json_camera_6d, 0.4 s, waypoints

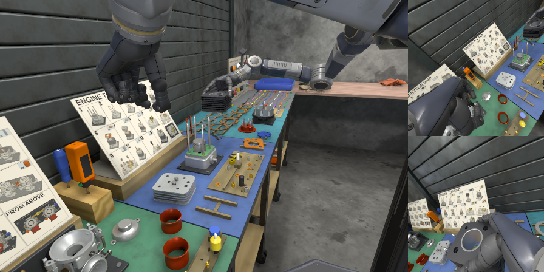R 54 -175 971, -31 80 -52, -91 -10 40, 96, tips 15 -11 123, 21 105 124, 3 104 125, -13 111 118, -29 112 97. L -85 -39 378, 16 86 48, 72 24 -66, 8, tips 17 -31 106, 18 -63 107, 7 -44 74, -10 -40 66, -22 -39 59. Base. Camera 457, -4 -93 -37
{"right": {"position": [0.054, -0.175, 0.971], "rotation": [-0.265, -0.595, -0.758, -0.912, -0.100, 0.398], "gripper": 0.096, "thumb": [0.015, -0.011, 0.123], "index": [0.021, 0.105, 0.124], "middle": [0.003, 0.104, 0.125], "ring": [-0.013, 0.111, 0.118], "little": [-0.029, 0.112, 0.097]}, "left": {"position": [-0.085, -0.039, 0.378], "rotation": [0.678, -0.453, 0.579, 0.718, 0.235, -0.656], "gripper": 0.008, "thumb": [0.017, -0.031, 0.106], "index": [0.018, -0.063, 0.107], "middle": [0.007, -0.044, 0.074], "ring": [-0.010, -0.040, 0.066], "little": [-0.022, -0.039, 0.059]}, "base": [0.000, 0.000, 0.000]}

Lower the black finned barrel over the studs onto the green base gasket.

{"right": {"position": [0.023, -0.196, 0.919], "rotation": [-0.259, -0.582, -0.771, -0.915, -0.109, 0.389], "gripper": 0.085, "thumb": [0.014, 0.024, 0.124], "index": [0.019, 0.078, 0.129], "middle": [0.006, 0.080, 0.124], "ring": [-0.011, 0.108, 0.119], "little": [-0.027, 0.108, 0.099]}, "left": {"position": [-0.085, -0.039, 0.377], "rotation": [0.672, -0.454, 0.586, 0.723, 0.229, -0.652], "gripper": 0.007, "thumb": [0.017, -0.031, 0.106], "index": [0.018, -0.063, 0.107], "middle": [0.007, -0.044, 0.073], "ring": [-0.010, -0.040, 0.066], "little": [-0.021, -0.039, 0.059]}, "base": [0.000, 0.000, 0.000]}
